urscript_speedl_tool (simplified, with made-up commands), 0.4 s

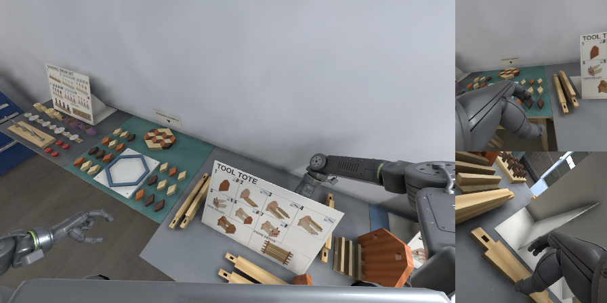R 287 675 271, -19 98 9, -45 0 -89, 57, tips 12 5 105, 20 74 106, 5 74 106, -8 34 55, -18 33 50. L -375 534 132, 51 86 -2, -4 0 -100, 42, tips 13 -12 105, 20 -67 105, 5 -67 105, -8 -34 55, -18 -33 50. Base. Camera 739, 0 78 63, 100 0 0

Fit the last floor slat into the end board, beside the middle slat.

right: speedl(in_tool([0.001, 0.000, -0.001, -0.01, 0.00, -0.01]), a=5)
right: rq_move(76)
right: set_thumb([0.000, 0.000, 0.000])
right: set_index([0.000, 0.000, 0.000])
right: set_middle([0.000, 0.000, 0.000])
right: set_ring([0.000, 0.000, 0.000])
right: set_little([0.000, 0.000, 0.000])
left: speedl(in_tool([0.000, 0.000, 0.000, 0.00, 0.00, 0.00]), a=5)
left: rq_move(122)
left: set_thumb([0.000, 0.000, 0.000])
left: set_index([0.000, 0.000, 0.000])
left: set_middle([0.000, 0.000, 0.000])
left: set_ring([0.000, 0.000, 0.000])
left: set_little([0.000, 0.000, 0.000])
set_base([0.000, 0.000, 0.000])
